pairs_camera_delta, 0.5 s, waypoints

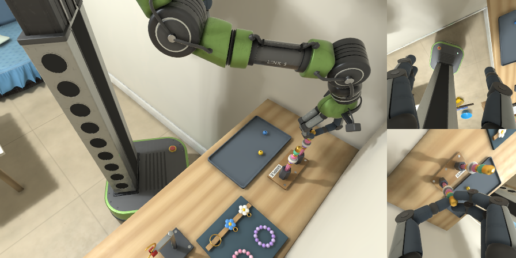R 324 17 660, -22 65 72, -96 -2 -27, 2, tips 0 -11 128, 12 12 130, -12 6 129. L 30 -323 807, 5 65 76, 30 71 -63, 126, tips 0 75 145, 12 -74 147, -12 -74 147. Base. Camera 669, -3 -64 -77

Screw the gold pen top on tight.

R: position x=+1 y=-1 z=+1 rotation rx=+0.1 ry=+5.3 rz=+6.0 grip=-2 thumb thumb_x=+0 thumb_y=+3 thumb_z=-2 index index_x=+0 index_y=-4 index_z=-2 middle middle_x=+0 middle_y=-1 middle_z=+1 | L: position x=+0 y=+0 z=+0 | base forward=+0 left=+0 turn_left=+0.0
